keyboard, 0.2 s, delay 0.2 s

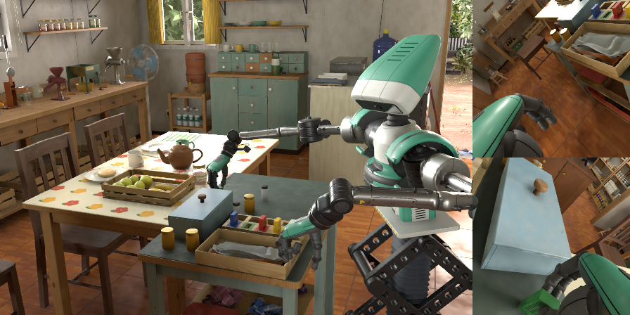R -90 726 1954, 0 100 0, -76 0 -65, 12, tips 15 33 124, 24 60 125, 6 60 125, -9 41 58, -21 41 53. L 144 591 1073, 0 100 1, 80 0 -60, 57, tips 15 -11 124, 24 -83 125, 6 -83 125, -10 -40 66, -22 -39 59. Base. Camera 1594, -1 29 96, 100 2 0

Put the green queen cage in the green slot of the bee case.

R> r16 x12 ring -1 1 0 little 0 1 -1
